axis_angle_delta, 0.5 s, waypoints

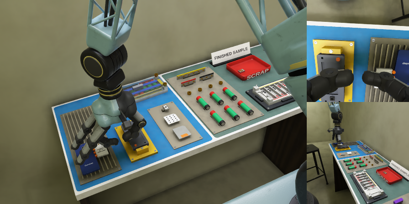R 586 169 52, 1 -1 -100, 0 100 -1, 12, tips 0 -19 158, 30 124 157, 0 17 161, -30 125 157. Base. Camera -24 287 670, 73 -28 -62, -40 -91 -7

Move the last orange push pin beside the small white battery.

position: -1.7 -3.5 -0.3; rotation: -0.57 0.81 -0.18 0.3; gripper: 1.3; thumb: 0.0 0.0 0.0; index: 0.0 0.0 0.1; middle: 0.0 -0.1 0.0; ring: 0.0 0.0 0.0
base: 0.0 0.0 0.0
